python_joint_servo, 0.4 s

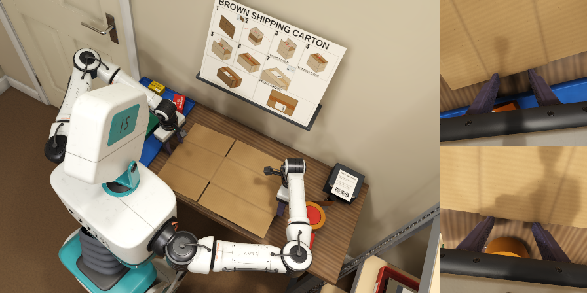R joints 90 58 -92 93 -97 91 -65, 493 -369 28, 2 -13 -99, 98 18 0, 80. L joints 108 36 -115 116 -88 67 -12, 414 122 17, 10 -5 -99, -100 0 -10, 61. Torso joints 272. Base. Camera -166 -428 1293, 46 27 -84, 62 -78 9
right.servo_j([1.567, 1.007, -1.604, 1.621, -1.688, 1.593, -1.136])
right.gripper.move(0.080)
left.servo_j([1.879, 0.624, -2.004, 2.032, -1.541, 1.168, -0.206])
left.gripper.move(0.061)
torso.move(0.272)
base.move(0.000, 0.000, 0.000)

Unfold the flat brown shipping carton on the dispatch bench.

right.servo_j([1.614, 0.999, -1.569, 1.625, -1.634, 1.654, -1.130])
left.servo_j([1.873, 0.639, -2.004, 2.049, -1.566, 1.135, -0.177])
left.gripper.move(0.060)
